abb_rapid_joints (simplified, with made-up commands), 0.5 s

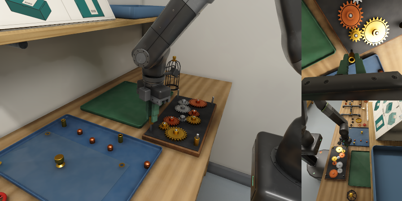R joints -5 42 100 0 38 117, 496 -30 80, 0 0 -100, -92 39 0, 15. Torso joints 465. Camera 263 483 428, 38 -81 -45, -90 -44 4
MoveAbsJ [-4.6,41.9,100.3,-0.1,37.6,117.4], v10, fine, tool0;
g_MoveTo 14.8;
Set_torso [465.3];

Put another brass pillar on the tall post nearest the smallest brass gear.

MoveAbsJ [-4.6,45.8,100.7,-0.1,33.3,117.4], v80, fine, tool0;
g_MoveTo 0.0;
